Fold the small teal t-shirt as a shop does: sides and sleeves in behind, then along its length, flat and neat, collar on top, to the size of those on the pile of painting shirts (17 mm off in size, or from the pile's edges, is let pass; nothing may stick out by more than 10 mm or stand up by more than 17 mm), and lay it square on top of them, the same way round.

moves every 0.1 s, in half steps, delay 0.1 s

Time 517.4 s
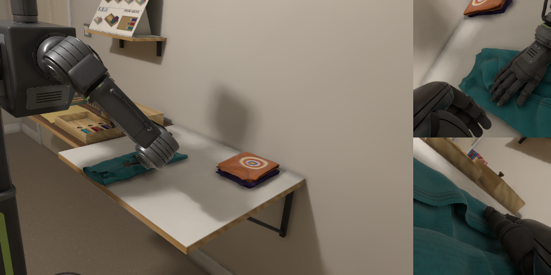C521 R449662564492593535480464591025t547587562i522621582m504628586r485622581l466603571e475594465 L421620576483598494406483469022t513478605i517443606m503444605r489443602l477441592e343554609

R498482499
R498470499
R499464497
R499464497
R501466498
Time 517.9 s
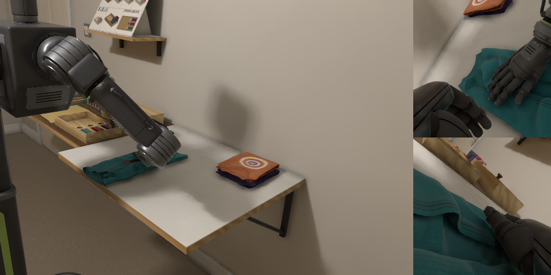C521 R449659564492593535480464591025t547587562i522621582m504628586r485622581l466603571e477592464 L421620576483598494406482469022t513478605i517443606m503444605r489443602l477441592e343554609

R512472502500504500500
R525480507498508499500
R540484513498510499500
R551488517498512499500
R557494519498514499500
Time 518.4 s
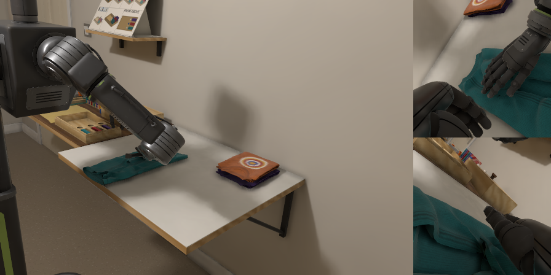C521 R452654565493594535483465592025t547587562i522621582m504628586r485622581l466603571e480590464 L421620576483598494406483469022t513478605i517443606m503444605r489443602l477441592e343554609

R559500520498516499500
R555504519498514499500
R547506516498512499500
R532510512500508500500
R515514506
